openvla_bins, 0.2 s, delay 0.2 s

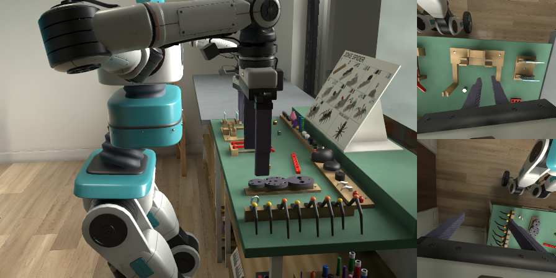R 88 29 776, 2 95 31, -5 -31 95, 128. L 140 -79 1654, 3 95 31, -27 -29 92, 28. Base. Camera 497, -2 -95 -31

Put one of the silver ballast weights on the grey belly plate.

128 128 128 128 128 128 255 146 125 103 127 103 119 57 128 128 128
